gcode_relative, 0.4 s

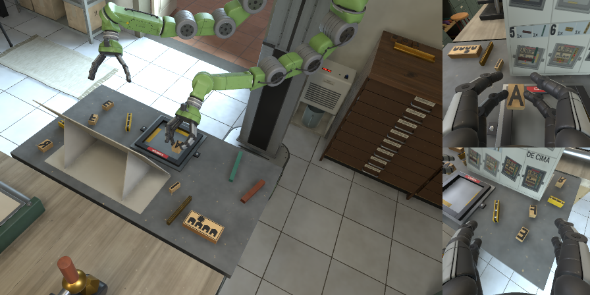R 632 -537 138, 59 37 -72, 53 -85 0, 126, tips 18 -74 147, 18 74 147, -18 74 147, -18 -74 147. L 745 -141 93, 82 8 -57, 3 -99 -10, 45, tips 18 31 147, 18 -30 147, -18 -21 146, -18 21 146. Base. Camera 1453 279 1007, -64 -22 -74, -46 88 14

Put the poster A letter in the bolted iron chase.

T2 G91 G1 X-1.8 Y-5.7 Z-0.3 A0.3 B-0.4 C-0.4 S45.0
